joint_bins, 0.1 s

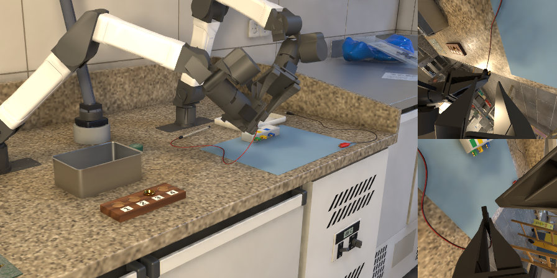R joints 41 46 63 28 62 71, 431 172 102, 14 75 -65, 27 60 75, 8. L joints -4 15 96 56 42 -27, 414 214 119, 21 -73 -65, 54 64 -54, 34. Camera 1181 -744 428, -67 68 -30, 71 70 2

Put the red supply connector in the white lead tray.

128 128 128 128 128 128 0 124 133 119 134 135 138 115
